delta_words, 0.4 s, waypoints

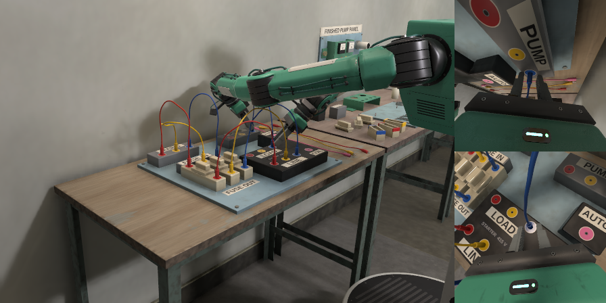R 186 493 1466, -64 77 -4, -6 0 100, 27. L 98 498 1667, 54 83 15, -27 0 96, 27. Base. Camera 558, 1 34 94, 100 -2 0

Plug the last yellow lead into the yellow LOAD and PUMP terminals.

R right 55 up 45 near 1 cw 5 tipright 6 L left 14 up 32 away 14 tipnear 2 cw 1 tipleft 8
